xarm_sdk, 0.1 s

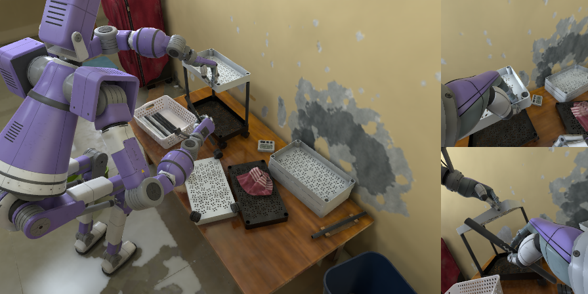R 511 -248 230, 58 71 -41, 82 -48 33, 10, tips 15 35 124, 22 59 125, 4 60 125, -12 60 121. L 626 -245 352, -12 -35 -93, -90 43 -5, 0, tips 15 -37 124, 21 -49 125, 4 -49 124, -12 -48 120. Base. Camera -369 -972 1164, 59 42 -69, 56 -83 -3
right.set_servo_cartesian([510.6, -247.5, 229.9, 141.3, -58.6, 94.0])
right.set_gripper_position(86)
right.move_thumb(15.3, 34.8, 124.0)
right.move_index(21.7, 59.3, 125.4)
right.move_middle(4.1, 59.9, 125.1)
right.move_ring(-12.2, 60.1, 121.1)
left.set_servo_cartesian([625.9, -244.8, 352.1, -176.8, -21.6, -117.0])
left.set_gripper_position(0)
left.move_thumb(15.2, -37.4, 123.8)
left.move_index(20.7, -49.1, 125.2)
left.move_middle(3.6, -49.3, 124.2)
left.move_ring(-12.1, -47.8, 120.4)
base.move(0.0, 0.0, 0.0)

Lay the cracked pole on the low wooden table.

right.set_servo_cartesian([507.0, -238.2, 223.7, 144.2, -51.1, 97.6])
right.set_gripper_position(0)
right.move_thumb(16.5, 60.7, 113.1)
right.move_index(20.4, 43.2, 118.6)
right.move_middle(4.0, 52.6, 121.8)
right.move_ring(-11.9, 56.7, 120.0)
left.set_servo_cartesian([625.9, -244.8, 352.5, -176.8, -21.6, -117.0])
left.move_thumb(17.5, -67.3, 109.8)
left.move_index(17.8, -26.4, 113.2)
left.move_middle(4.0, -46.4, 122.7)
left.move_ring(-11.3, -43.8, 118.4)
